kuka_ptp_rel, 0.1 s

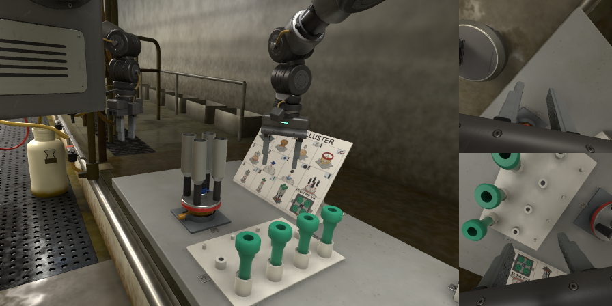R joints 101 28 -122 90 -63 10 -49, 564 -263 234, 0 0 -100, -36 93 0, 64. L joints 96 34 -116 105 -67 -1 76, 500 260 214, 0 0 -100, 99 11 0, 35. Torso joints 895. Base. Camera -111 -530 460, 81 51 -29, 55 -83 7

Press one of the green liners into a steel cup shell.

R: PTP_REL {A1 -0.94, A2 1.18, A3 -0.94, A4 -2.71, A5 0.96, A6 0.54, A7 -3.45}
L: PTP_REL {A1 0.00, A2 -0.08, A3 0.01, A4 -0.03, A5 -0.03, A6 0.01, A7 0.06}
